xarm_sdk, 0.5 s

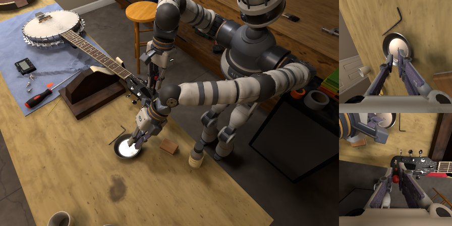R 505 -65 160, 22 -3 -97, 17 -98 7, 13. L 672 23 53, 56 -18 -81, -77 25 -59, 12. Camera 780 349 670, -37 -45 -81, -77 63 0
right.set_servo_cartesian([504.9, -64.8, 159.9, 175.8, -12.2, 10.8])
right.set_gripper_position(91)
left.set_servo_cartesian([672.0, 23.2, 52.7, -144.1, 0.0, -108.2])
left.set_gripper_position(85)

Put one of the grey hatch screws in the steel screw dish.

right.set_servo_cartesian([499.7, -64.2, 162.5, 175.9, -12.1, 10.8])
right.set_gripper_position(0)
left.set_servo_cartesian([659.9, 29.7, 77.3, -144.6, -0.4, -107.7])
